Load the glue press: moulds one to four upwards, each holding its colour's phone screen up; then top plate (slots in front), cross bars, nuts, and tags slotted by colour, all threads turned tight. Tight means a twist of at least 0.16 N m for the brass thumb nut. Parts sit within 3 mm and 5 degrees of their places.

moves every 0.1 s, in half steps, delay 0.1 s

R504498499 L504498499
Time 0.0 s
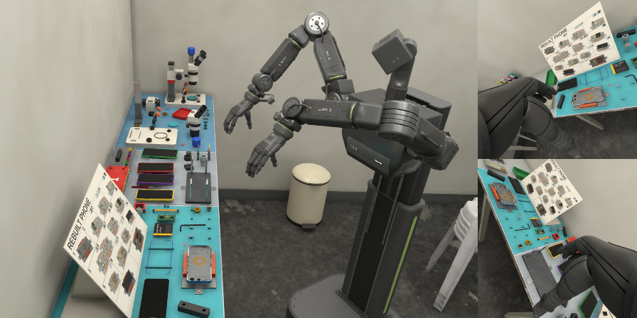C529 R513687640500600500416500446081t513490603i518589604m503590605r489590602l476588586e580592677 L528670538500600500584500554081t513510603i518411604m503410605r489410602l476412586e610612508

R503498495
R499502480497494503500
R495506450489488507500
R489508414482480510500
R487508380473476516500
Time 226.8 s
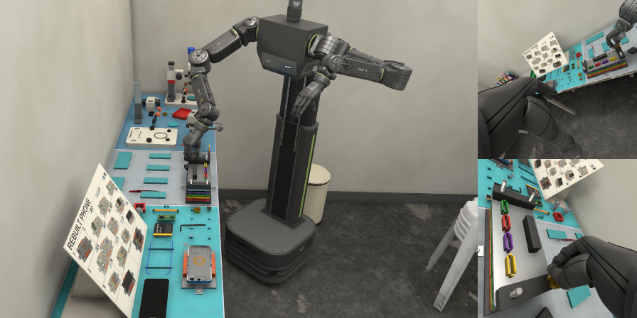C529 R466732658500600498433499426000t522542599i519547604m505552606r491536547l482535542e465654743 L572661634500600500583500556081t513510603i518411604m503410605r489410602l476412586e663630665

R500500510t495505498i499493498m500489495r500500501l500500501
R501502514t492488503i499505500m501502498r500498505l501499504
R502502516t491473504i500515501m501512499r501497506
Rt491470505i501515501m501514500r500499506l501498506
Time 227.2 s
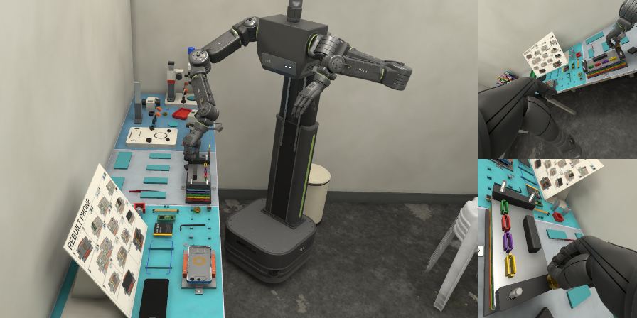C529 R466732658500600498433499426000t522542599i520549605m505552606r491535548l482535544e465654744 L572661634500600500583500556081t513510603i518411604m503410605r489410602l476412586e663630666

R501502514502500500500t489465506i500513501m500512501r500500504l500499504
Rt487468503m500505500
Rt493484501m500501500l500500501
Rt500501500i500500499r500500501l500500501
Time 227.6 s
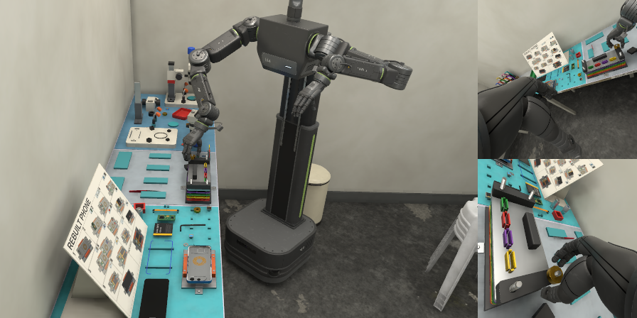C529 R466732660500600499432499426043t512510604i520565606m505566605r492534555l482533549e465654744 L572660634500600500583500556081t513510603i518411604m503410605r489410602l476412586e663629665

Rt503507500
Rt502507500
Rt501504500
hold
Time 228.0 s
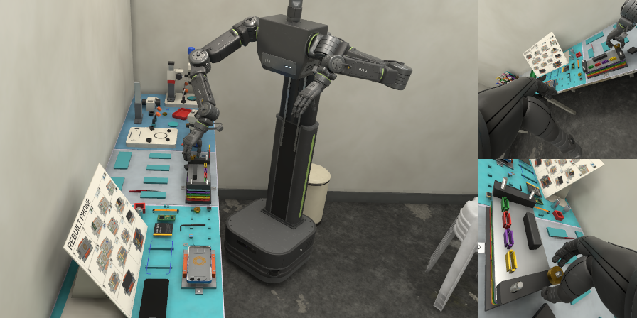C529 R466732660500600499432500426042t512512604i520565605m505566605r492534556l482533550e465654744 L572661634500600500583500556081t513510603i518411604m503410605r489410602l476412586e663629665

hold
R500498502
R500476502
R501448504
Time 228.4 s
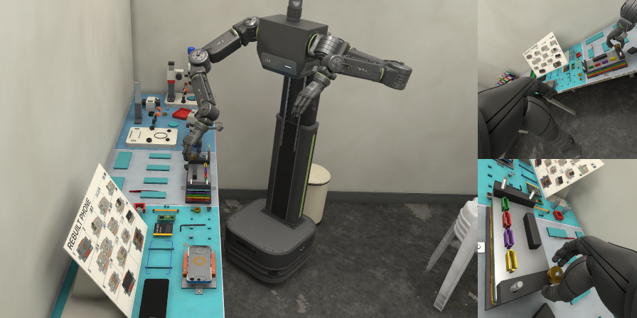C529 R466732660500600499432500426040t512513604i520565605m505566605r492534556l482533550e465654744 L572661634500600500583500556081t513510603i518411604m503410605r489410602l476412586e663629665

R497412515500494500500
R493390532500484500500e448434541
R490392566502468500500
R485410598502450502500
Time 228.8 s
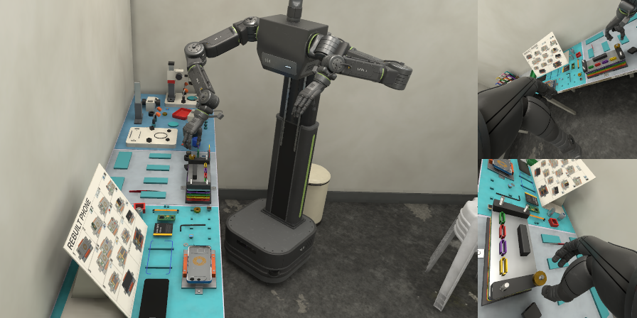C529 R466717663500600499437499423040t512513604i520565605m505566605r492534556l482533550e459648748 L572661634500600500583500556081t513510603i518411604m503410605r489410602l476412586e663629665

R481442625502436502500
R480470640502428502500
R480490648502426502500e470444648
R480498648502424502500e484438637
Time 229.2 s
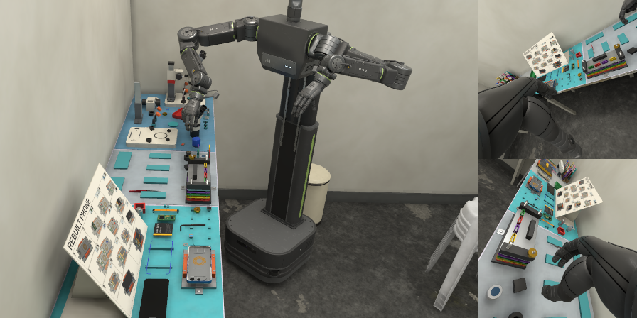C529 R463707681498600500465499406040t512513604i520565605m505566605r492534556l482533550e449636770 L572661634500600500583500556081t513510603i518411604m503410605r489410602l476412586e663630665

R481500644502426500500e495432622
R482500637502430500500
R482498627500436500500e511452594
R482500619498440500500e522490598
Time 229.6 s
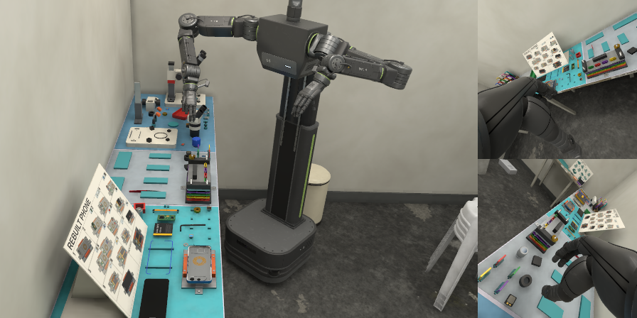C529 R460707709497600500515501401040t512513604i520565605m505566605r492534556l482533550e447625793 L572661634500600500583500556081t513510603i518411604m503410605r489410602l476412586e663629665

R483500617498440500500e529510602
R483500625498436500500e537520600
R483498635498430502500e539510592
R481498644498426502500
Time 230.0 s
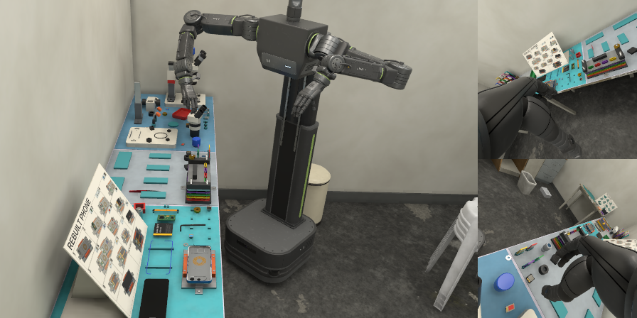C529 R457707727496600498545500411040t512513604i520565605m505566605r492534556l482533550e452625811 L572661634500600500583500556081t513510603i518411604m503410605r489410602l476412586e663629665

R480498648498424500500
R480498648500424500500
R480500648500422500500
R478500647500422500500
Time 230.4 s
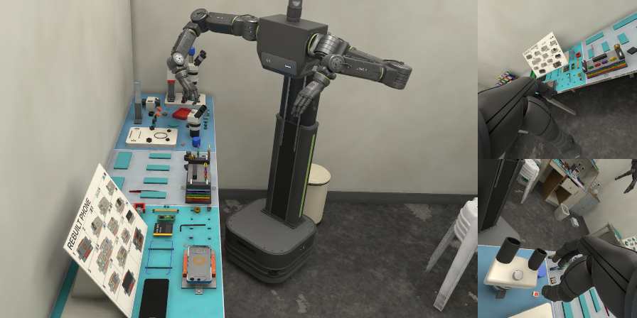C529 R453707756496600494583500445040t512513604i520565605m505566605r492534556l482533550e460625825 L572660634500600500583500556081t513510603i518411604m503410605r489410602l476412586e663629665

R478502647498424500500
R479520642498428500500
R483544633500434500500
R488580599502450500500
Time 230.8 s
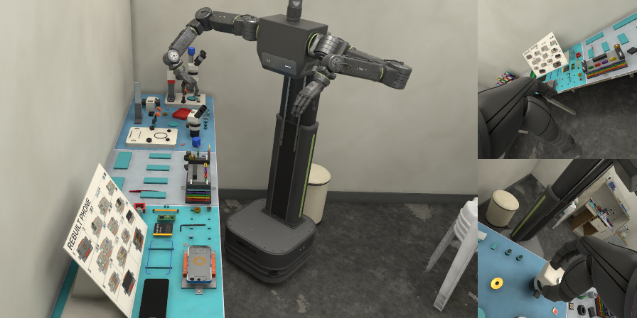C529 R450708781499600491599500487040t512513604i520565605m505566605r492534556l482533550e465624832 L572660634500600500583500556081t513510603i518411604m503410605r489410602l476412586e663629665

R492612563502468500500
R494632530502484502500
R497636515
R501616506
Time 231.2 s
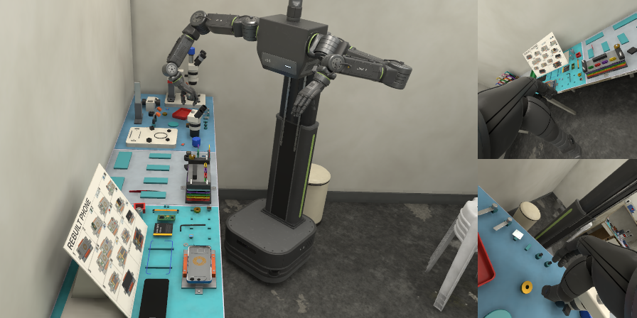C529 R448728791502600491600499506040t512513604i520565605m505566605r492534556l482533550e460627825 L572660634500600500583500556081t513510603i518411604m503410605r489410602l476412586e663629665

R503590503e485558452
R505552503e497538478
Re501522494
R502504502
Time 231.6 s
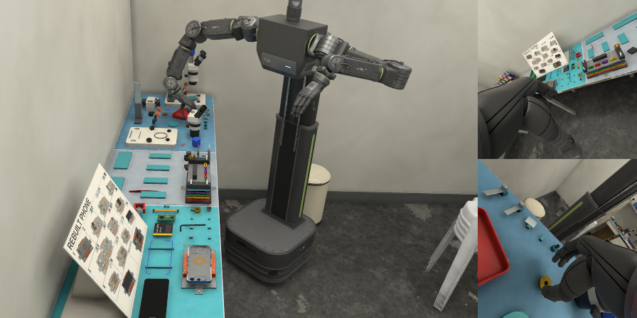C529 R449743792501600492600499506040t512513604i520565605m505566605r492534556l482533550e456637814 L571660634500600500583500556081t513510603i518411604m503410605r489410602l476412586e663629665

hold
hold
hold
hold
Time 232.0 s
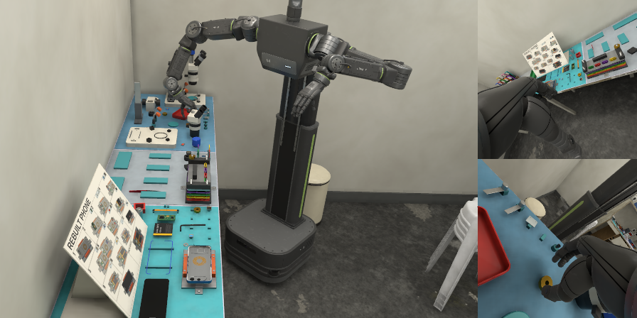C529 R449743792501600492600500506040t512513604i520565605m505566605r492534556l482533550e456637814 L572661634500600500583500556081t513510603i518411604m503410605r489410602l476412586e663629665

R502498500
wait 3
R503514487498498500500
R505530476
R504540474
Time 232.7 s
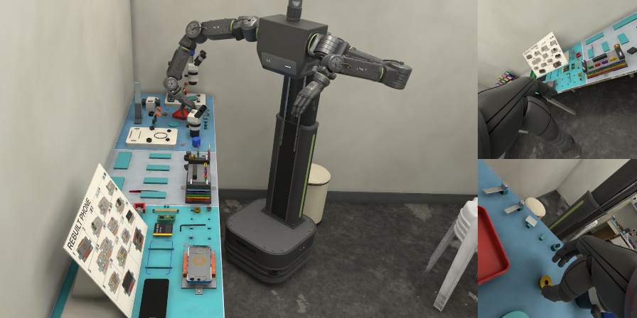C529 R449743791501600492600500506040t512513604i520565605m505566605r492534556l482533550e456638814 L572660634500600500583500556081t513510603i518411604m503410605r489410602l476412586e663629665

R504540481
R502536489
R503532497
R502520502
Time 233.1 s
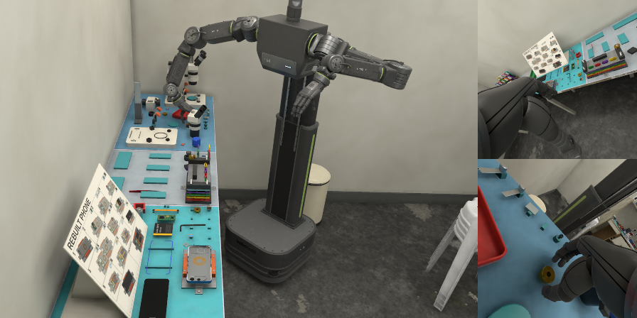C529 R449751787501600491600500507040t512513604i520565605m505566605r492534556l482533550e455644808 L571661634500600500583500556081t513510603i518411604m503410605r489410602l476412586e663629665

hold
hold
hold
Rt500502500i500498500m500497500
Rt500505500i500495500m500495500
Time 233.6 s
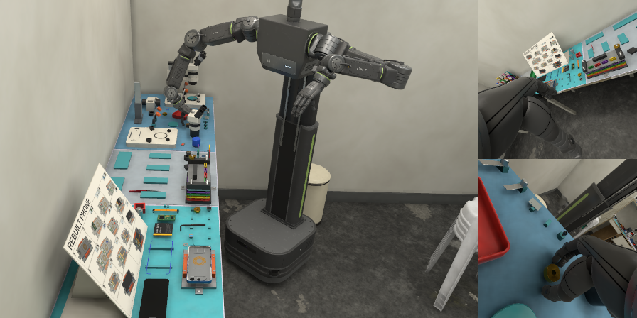C529 R449754787501600491600500507040t512513604i520565605m505566605r492534556l482533550e455646807 L572660634500600500583500556081t513510603i518411604m503410605r489410602l476412586e663629665

Rm500495500
Rt500504500i500496500m500495500
Rt500504500i500496500m500495500
Rt500504500i500496500m500495500
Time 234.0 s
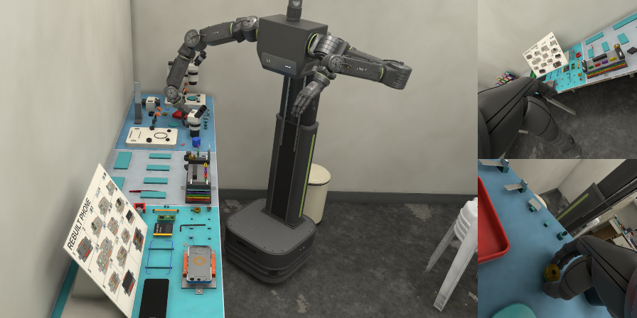C529 R449754787501600491600500507029t513518604i520560605m505560605r492534556l482533550e455646807 L572660634500600500583500556081t513510603i518411604m503410605r489410602l476412586e663629665

Rt500504500i500496500m500494500
Rt500504500i500496500m500494500
Rt500499500i500501500m500494500
Rt500503499i499499500m500499499
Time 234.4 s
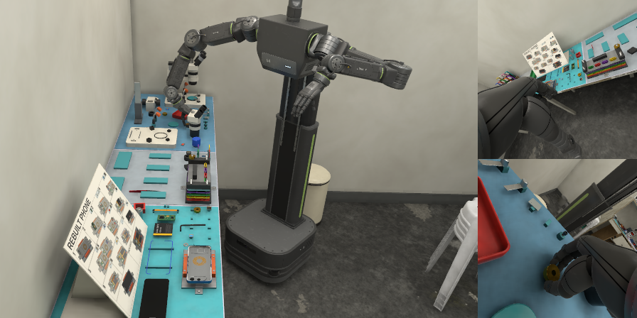C529 R449754787501600491600500507022t512520605i520556605m505554606r492534556l482533550e455646807 L572660634500600500583500556081t513510603i518411604m503410605r489410602l476412586e663629665

Rt501510498i499497499m500497498r500500498l500500499
Rt501513497i499495499m500497498l501500498
Rt501509498i500496499r500500497
Rt501509498i499495499m500496498l501500498
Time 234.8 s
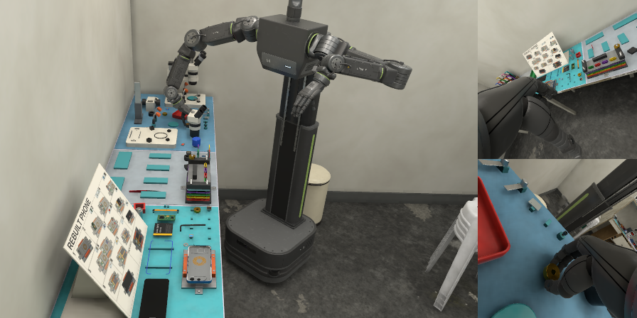C529 R449754787501600491600500507020t513522604i520556605m505553605r492534554l482533549e455646807 L572660634500600500583500556081t513510603i518411604m503410605r489410602l476412586e663629665

R502494502t501509498r500500498l500500498
R500470502t501510498r500500498l500500498
R500438502r500500498l500500498
R500398500t501510497r500500498
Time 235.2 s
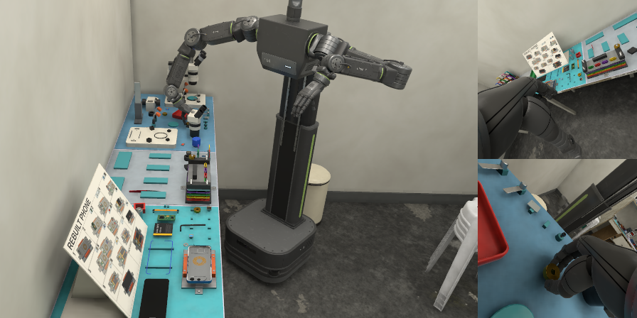C529 R449751787500600491600500507020t513523604i520556605m505553605r492534551l482533546e455645808 L571661634500600500583500556081t513510603i518411604m503410605r489410602l476412586e663629665

R502370500t501511497i500494498m500495498r500500498l500501498
R502354500t501512497i500493498m500494498r500500498
R505350495500502498500t501513496r500501498l500501498
R508358474500504498500t501514496i499492498m499493497
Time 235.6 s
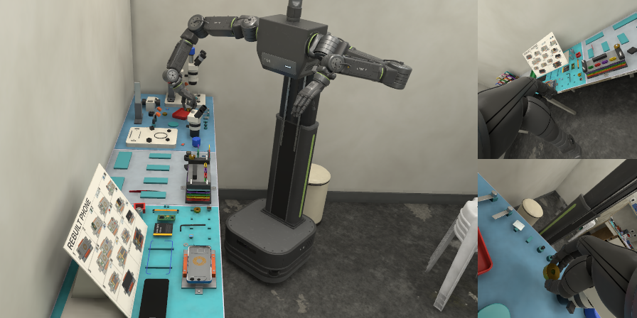C529 R449728787500600491600501507019t513523604i520556605m506553605r492534549l482534544e458631820 L572660634500600500583500556081t513510603i518411604m503410605r489410602l476412586e663629665

R516372445500508498500r500501499l500501499
R524404408500514498500r500501499
R532438380500520498500
R536468361500522498500
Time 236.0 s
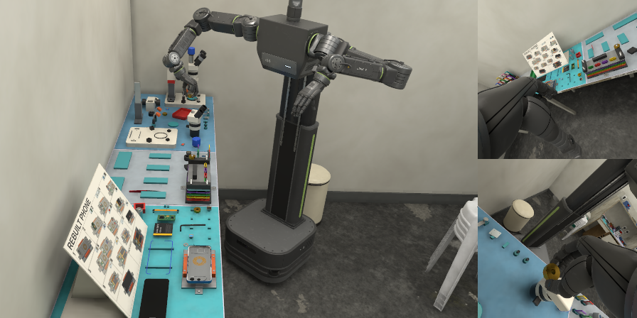C529 R451709779500600491600501503019t512523604i521556605m505552605r492535548l482535543e463624829 L572660634500600500583500556081t513510603i518411604m503410605r489410602l476412586e663629665

R539486354500524498500
R541496353500524498500
R543498353498524498500e457518411
R543498353498524500500e462520406
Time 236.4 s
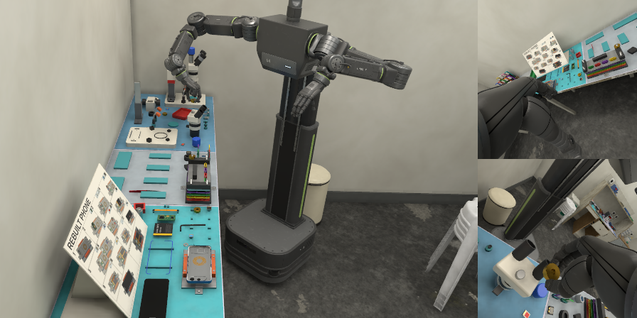C529 R458705750499600492599500487019t512523604i521556605m505552605r492535547l482535543e456628818 L571661634500600500583500556081t513510603i518411604m503410605r489410602l476412586e663629665

R540496351498524500500e464516397
R540498351498524498500
R540498351498524498500
R543498353498524500500t502514496i498491498m500494498r499501499
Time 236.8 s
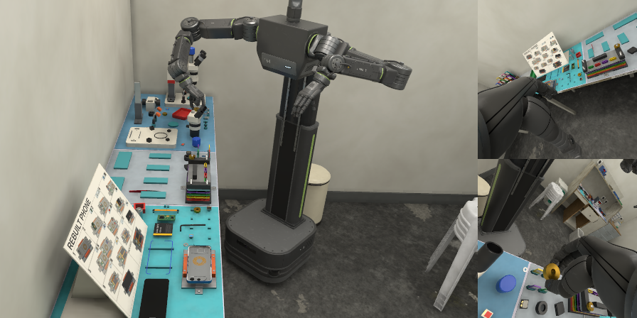C529 R464705724498600492596500473019t512523604i521556605m505552605r492535547l482535543e449631801 L572661634500600500583500556081t513510603i518411604m503410605r489410602l476412586e663630665

R543498353498524500500
R543498353498524500500e503516376
R541498353498524500500e512512370
R540498351498524500500e520508372
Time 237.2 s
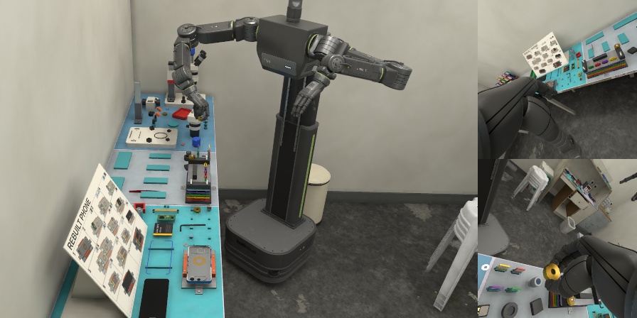C529 R471705698497600493591500459019t512523604i520556605m505552605r491536547l482535543e448635780 L572660634500600500583500556081t513510603i518411604m503410605r489410602l476412586e663630665

R540500351498524500500e531512374
R541506353498524500500e543516371
R539516362496522501500e552522377
R530552399496518501500e554542404
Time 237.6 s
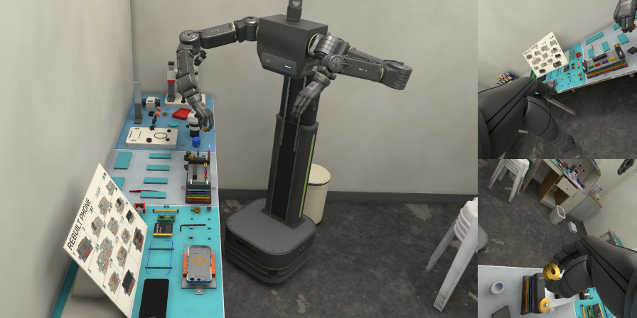C529 R477705671496600494585500447019t512523604i520556605m505552605r491536547l482535543e452636757 L572661634500600500583500556081t513510603i518411604m503410605r489410602l476412586e663629665

R519584440e551556437
R507584478498506500500
R501562496
R500534502
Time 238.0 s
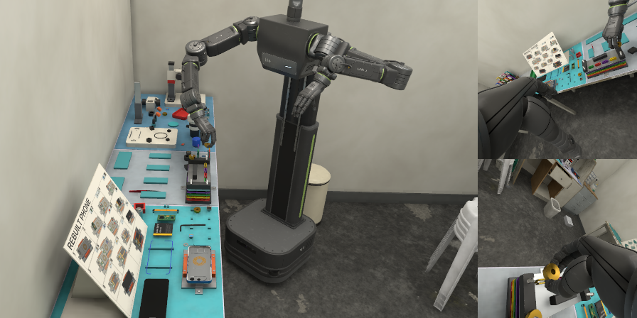C529 R480717661496600493581500442019t512523604i520556605m505552605r491536547l482535543e461644744 L572661634500600500583500556081t513510603i518411604m503410605r489410602l476412586e663629665

hold
Rm500495498
hold
hold
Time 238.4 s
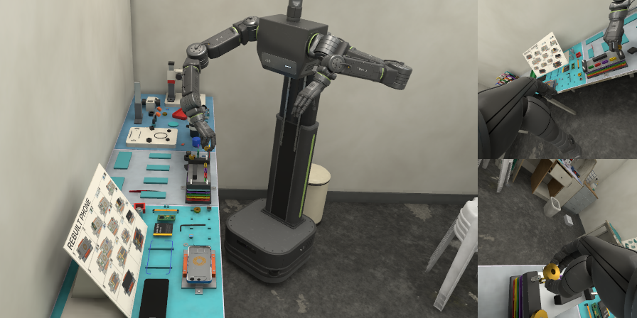C529 R481721660495600493581500441019t512523604i520556605m505552605r491536547l482535543e462647743 L572661634500600500583500556081t513510603i518411604m503410605r489410602l476412586e663629666

hold
hold
R499498504
hold
R499498504
R499498504
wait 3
R501502504
R499508506
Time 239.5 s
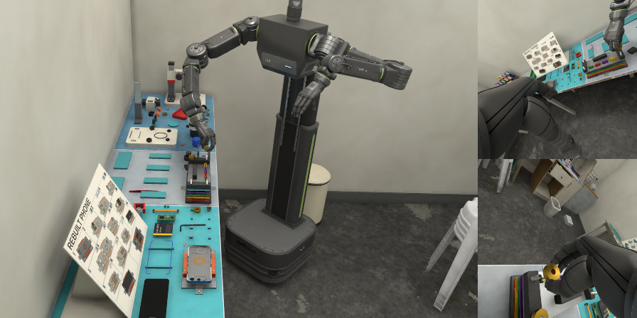C529 R480721661495600493581500441019t512523604i520556605m505552605r491536547l482535543e462647743 L572661634500600500583500556081t513510603i518411604m503410605r489410602l476412586e663629665

R499510506
R499512506
R501512506t501514496m500496499
R501512506
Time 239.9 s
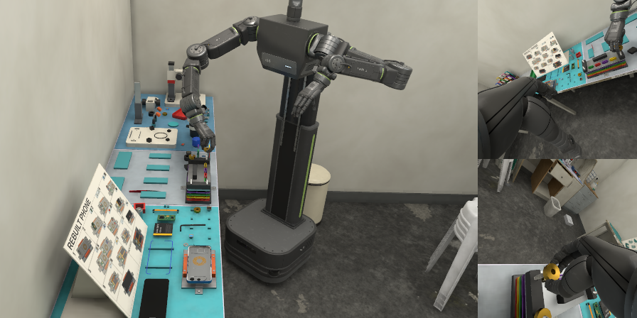C529 R480723661495600493581500441019t512523604i520556605m505552605r491536547l482535543e462648743 L572661634500600500583500556081t513510603i518411604m503410605r489410602l476412586e663629665

R499512504
R498512502
R498510502
R500510502
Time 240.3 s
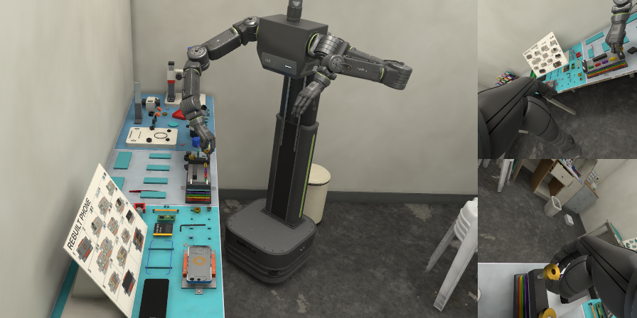C529 R480725661495600493581500441019t512523604i520556605m505553605r491536547l482535543e463650743 L572661634500600500583500556081t513510603i518411604m503410605r489410602l476412586e663629665

R501510504
R501512504
R501514504
R500512502
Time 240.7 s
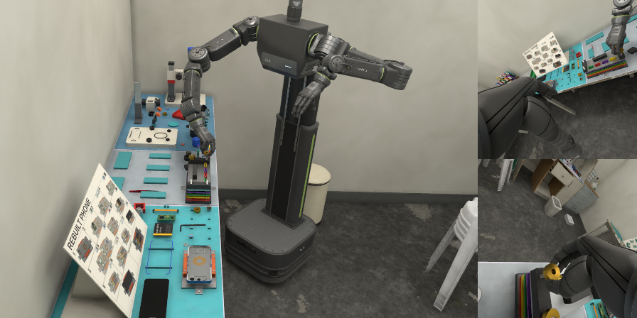C529 R480728661495600493581500441019t512523604i520556605m505553605r491536547l482535543e464651743 L572661634500600500583500556081t513510603i518411604m503410605r489410602l476412586e663629665

R498512502
R499510504500506502500
R499508504500536502500e486486509
R499504504500570502500e470456513
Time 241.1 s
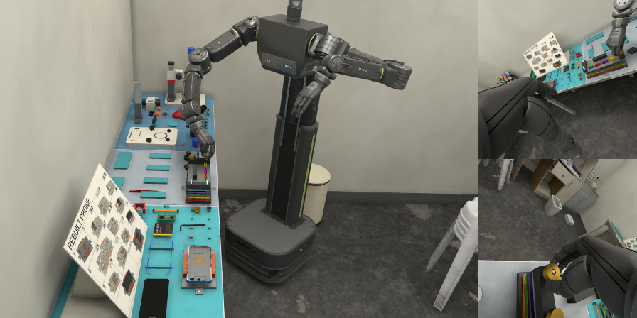C529 R480730661495600493580500441019t511523604i520556605m505553605r491536547l482535543e466653742 L572661634500600500583500556081t513510603i518411604m503410605r489410602l476412586e663629665

R499500504498578500500t503513497i499490497m500494498
R499500504498566498500
R499500504498550498500
R501500506500544498500
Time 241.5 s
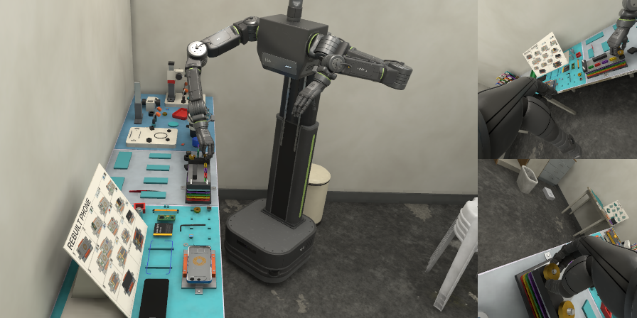C529 R480731661492600495551500414018t511523604i521556605m505553605r491536547l482535543e461644742 L572661634500600500583500556081t513510603i518411604m503410605r489410602l476412586e663629665

R504500507502542498500e497498503
R501498506500534498500
Rt505514496
R499498504
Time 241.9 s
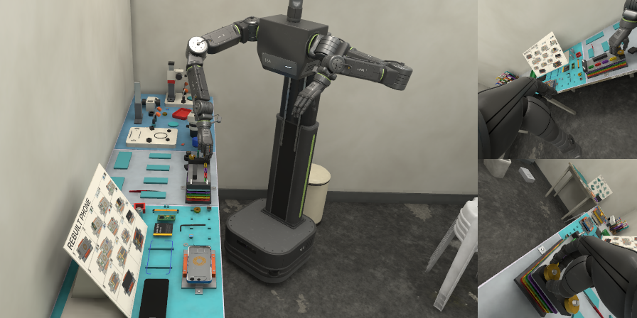C529 R480731662492600498530500405018t510523604i521555605m505553606r491536547l482535543e461640741 L572661634500600500583500556081t513510603i518411604m503410605r489410602l476412586e663630665

hold
hold
R509500496502498498500t504512497
R518500488503496495500t502505499i499496499m500498499
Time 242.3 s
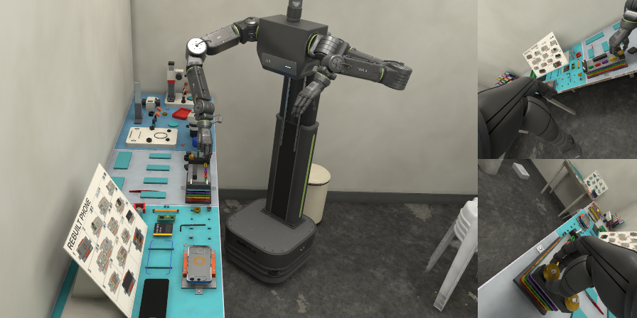C529 R480731662491600497525500403018t512524604i521556605m505553606r491536547l482535543e460642742 L572661634500600500583500556081t513510603i518411604m503410605r489410602l476412586e663630665

R541498482503494493500t500501500i500501500m500501500
R560498486501492494500t501502500i501503501m500503501
R545498517500492492500t504504500i501505501m500503501
R511498547503492493500t503506499i500504500m500503500
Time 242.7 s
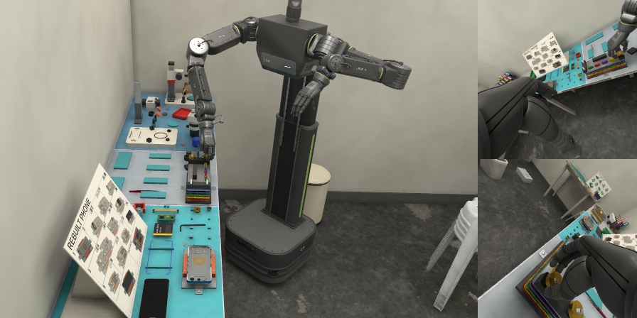C529 R483731660494600499527500404027t508514605i520554605m505553605r491536547l482535543e463641738 L571660635500600500583500556081t513510603i518411604m503410605r489410602l476412586e663630665

R474500547503494493500m500506499r500499502l500499502
R458500522503494493500m500504500r500499503l501498503e498464490
R451498493t501499500m500503500r501497504l501499504e506492488
R442498487500496498500r500499505l500500503e498530517
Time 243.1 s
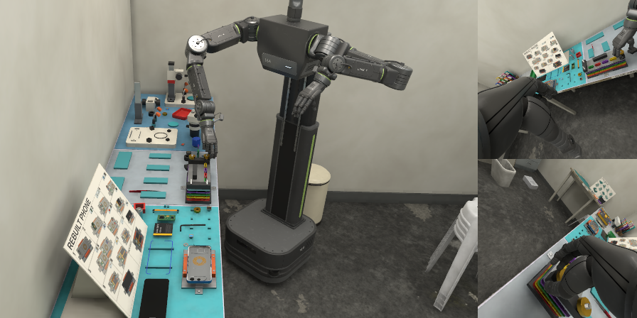C529 R485731665498600500532500405026t512520604i521559605m505558605r491535548l482534544e460637740 L572661634500600500583500556081t513510603i518411604m503410605r489410602l476412586e663630665

R428500500500496500500m499494498l500500502e486556548
R442500490500494500500i499498500e500554527
R484500465500492500500i498492499l500500501e526544486
R532500460500492498500i498492499m500500501e532522462
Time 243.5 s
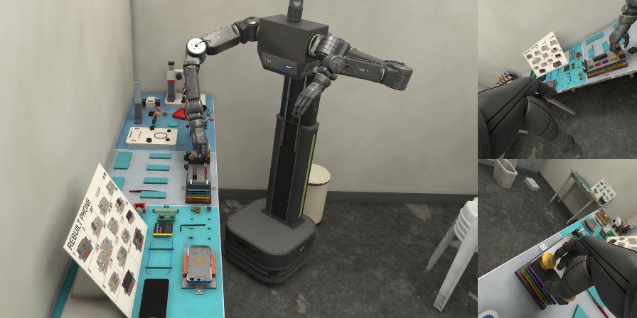C529 R474731663499600500535500406030t513519604i521565606m505559605r491534553l482533548e460643745 L572661634500600500583500556081t513510603i518411604m503410605r489410602l476412586e663629665

R560498484500492500500i500498500m500501500r500500501l500500501e518494469
R572498508500494500500r500500502e503480485
R577496513498492500500i500501500
R560498528500492498500t506505500l501500501
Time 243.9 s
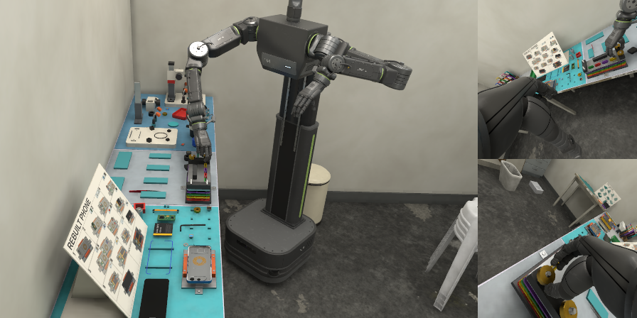C529 R481731659500600500539500408031t507515604i520558605m505559605r491534554l481533549e463644740 L572661634500600500583500556081t513510603i518411604m503410605r489410602l476412586e663630665

R519498549500492500500t508511500
R473500543500494500500t503508499
R443498513500492500500t500502500l500499501
R428500492500492498500t499500500
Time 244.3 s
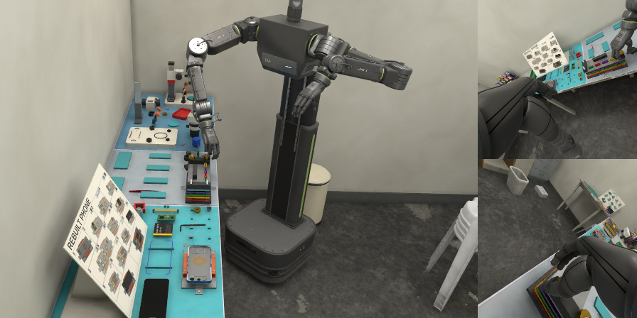C529 R486731665499600500544500410027t514520604i520559605m505560605r491534555l482533550e460641742 L572661634500600500583500556081t513510603i518411604m503410605r489410602l476412586e663630665

R418500492500492500500t499499500m500498500
R443500482500494500500
R491502459500494500500i499491499
R539500463500492500500i499491499
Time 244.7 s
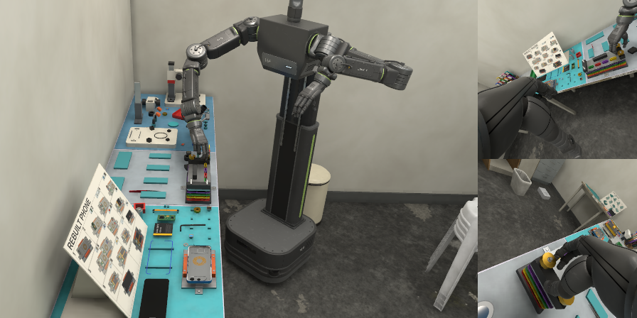C529 R474731662500600500548500412030t513520604i520565606m505559605r491534556l482532550e461649746 L572661634500600500583500556081t513510603i518411604m503410605r489410602l476412586e663629665

R560498493500492500500i500498500e510490479
R568498521498492502500i500501500
R574498526498492500500
R555498535500492498500t507504500
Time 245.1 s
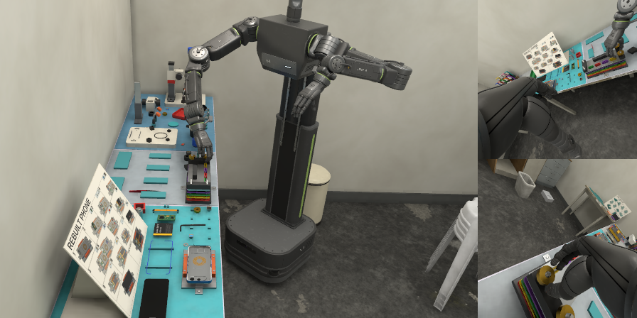C529 R481731659499600500552500415030t507516604i520558605m505559605r491534556l482532550e464649742 L572661634500600500583500556081t513510603i518411604m503410605r489410602l476412586e663630665

R513498550500494498500t509511500
R466498539500494500500t503506500
R441500503500494500500t500501500
R430500479502492500500
